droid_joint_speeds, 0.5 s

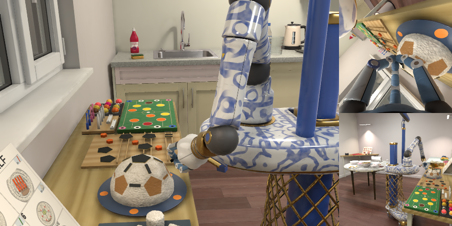R joints -73 46 -8 119 -39 65 56, 310 162 111, 36 -76 -54, 80 55 -24, 0, tips 0 -7 147, 7 4 148, -9 4 147. Torso joints 577. Base. Camera 352 1041 536, -2 -95 -31, -100 3 -2

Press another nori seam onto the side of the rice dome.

[-0.04, 0.32, 0.01, -0.38, -0.01, 0.19, -0.05, 1.00, 0.000, 0.000, 0.000, 0.000, 0.000, 0.000, 0.000, 0.000, 0.000, 0.000, 0.000, 0.000, 0.000]
